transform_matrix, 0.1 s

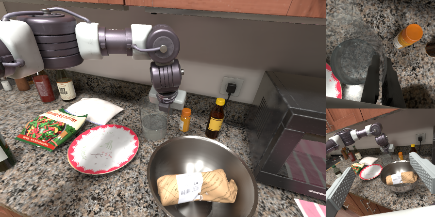R 407 -94 382, 37 93 -7, 93 -37 -2, 104. L 659 418 121, 38 35 -86, 62 -78 -5, 7. Camera 336 12 464, 50 69 -53, 83 -56 5
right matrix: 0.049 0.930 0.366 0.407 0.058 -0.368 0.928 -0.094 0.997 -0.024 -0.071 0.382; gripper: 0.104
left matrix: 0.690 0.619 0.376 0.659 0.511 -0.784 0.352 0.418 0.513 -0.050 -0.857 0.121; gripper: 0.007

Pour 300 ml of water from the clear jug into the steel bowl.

right matrix: 0.047 0.930 0.365 0.407 0.057 -0.368 0.928 -0.095 0.997 -0.023 -0.071 0.382
left matrix: 0.627 0.709 0.322 0.658 0.587 -0.702 0.402 0.396 0.512 -0.063 -0.857 0.121; gripper: 0.000
